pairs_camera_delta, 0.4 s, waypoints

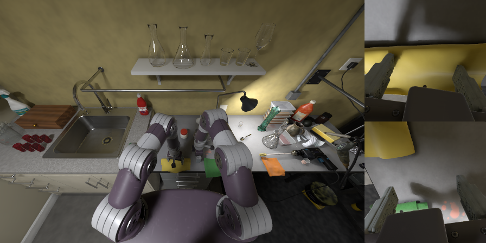R 113 250 911, 0 67 74, -1 -74 67, 94. L -49 292 898, 0 67 75, 98 16 -15, 94. Base. Head 0 48. Camera 1695, 0 -67 -74

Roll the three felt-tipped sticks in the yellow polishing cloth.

R: position x=+0 y=+0 z=+0 | L: position x=-1 y=-11 z=+12 rotation rx=-0.1 ry=-0.1 rz=+0.1 grip=+1 | base forward=+0 left=+0 turn_left=+0.0
